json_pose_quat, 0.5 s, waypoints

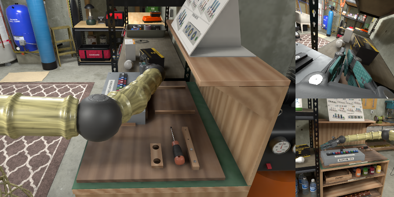R 930 149 118, 17 96 -23, 99 -17 0, 8. Camera 472 -844 558, 38 77 -50, 90 -44 1
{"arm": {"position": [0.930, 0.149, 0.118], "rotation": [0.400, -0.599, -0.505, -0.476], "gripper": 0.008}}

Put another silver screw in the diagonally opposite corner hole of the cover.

{"arm": {"position": [0.930, 0.149, 0.109], "rotation": [0.399, -0.600, -0.506, -0.474], "gripper": 0.000}}
